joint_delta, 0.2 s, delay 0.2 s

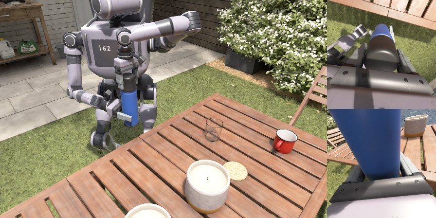R joints 13 6 -45 101 -115 33 -49, 384 134 797, 29 95 -11, 96 -29 1, 79. L joints 127 30 -109 109 -60 82 121, 379 120 961, 0 0 -100, 77 -64 0, 73. Torso joints 267. Camera 1278 343 1428, -83 -6 -55, -7 100 1

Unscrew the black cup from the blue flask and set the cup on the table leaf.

R460479513514410479545476 L555479437493551463870482 T499
